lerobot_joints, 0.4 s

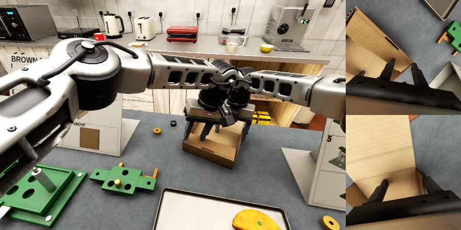R joints 90 15 -110 48 -74 81 52, 573 -159 17, -9 -2 -100, -37 -93 5, 84. L joints 98 -9 -113 53 -73 89 -109, 492 -24 67, -5 23 -97, -20 95 24, 44. Torso joints 401. Base. Camera 124 8 428, 79 8 -61, 10 -99 0
{"right_j1.pos": 90.4, "right_j2.pos": 15.1, "right_j3.pos": -109.9, "right_j4.pos": 47.6, "right_j5.pos": -74.2, "right_j6.pos": 80.9, "right_j7.pos": 52.1, "right_grip.pos": 77, "left_j1.pos": 98.4, "left_j2.pos": -9.2, "left_j3.pos": -112.8, "left_j4.pos": 53.0, "left_j5.pos": -72.9, "left_j6.pos": 89.2, "left_j7.pos": -109.5, "left_grip.pos": 40, "t1.pos": 401.3, "forward.pos": 0.0, "left.pos": 0.0, "turn_left.pos": 0.0}

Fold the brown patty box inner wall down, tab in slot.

{"right_j1.pos": 89.5, "right_j2.pos": 13.8, "right_j3.pos": -110.3, "right_j4.pos": 45.8, "right_j5.pos": -74.1, "right_j6.pos": 81.6, "right_j7.pos": 51.4, "right_grip.pos": 77, "left_j1.pos": 97.9, "left_j2.pos": -5.3, "left_j3.pos": -111.4, "left_j4.pos": 56.6, "left_j5.pos": -66.3, "left_j6.pos": 85.0, "left_j7.pos": -62.1, "left_grip.pos": 41, "t1.pos": 400.6, "forward.pos": 0.1, "left.pos": 0.0, "turn_left.pos": 0.0}
